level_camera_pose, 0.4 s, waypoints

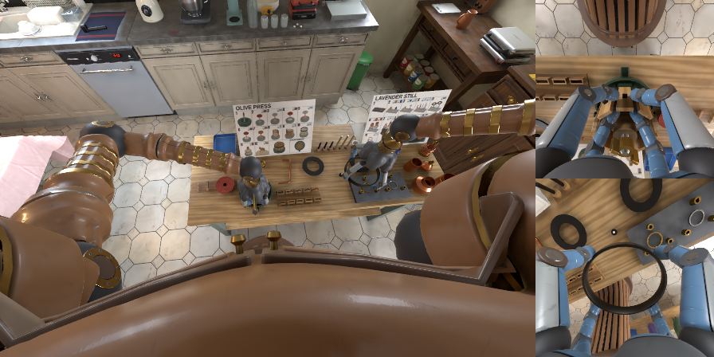R 416 721 372, 0 100 0, 37 0 -93, 140, tips 0 -80 179, 79 0 179, 0 80 179, -80 -1 179. L -58 822 286, 0 100 0, -63 0 -77, 34, tips 0 27 179, 27 0 179, 0 -27 179, -27 0 179. Base. Camera 1743, 0 91 42, 100 0 0
R604680343500600500537500407140t500500500i500500500m500500500r500500500 L485705322500600500437500423034t500500500i500500500m500500500r500500500 B500500500

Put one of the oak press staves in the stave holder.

R604680343500600500537500407125t500520498i465504495m500465496r536504495 L485706322500600500438500422030t500497500i497500500m500503500r503500500
